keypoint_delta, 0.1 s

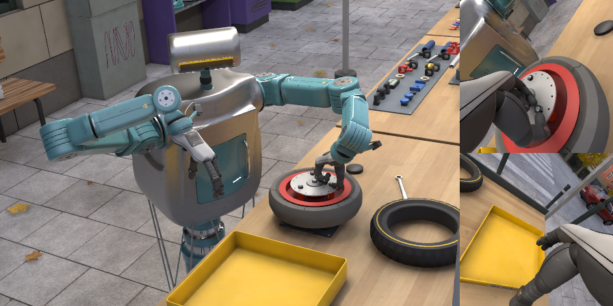R -120 754 1384, 0 100 0, 61 0 -79, 96, tips 15 -12 123, 21 106 124, 4 106 125. L 212 904 1584, -1 100 -1, 62 0 -79, 8, tips 17 -30 107, 18 -64 108, 6 -43 74. Base. Camera 1020, -3 44 90, 100 8 0

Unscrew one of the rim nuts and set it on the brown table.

R499500500501500500501499500t500500500i500500500 L500500501496499492511499510t500500500i500499500m500500500 B500500500
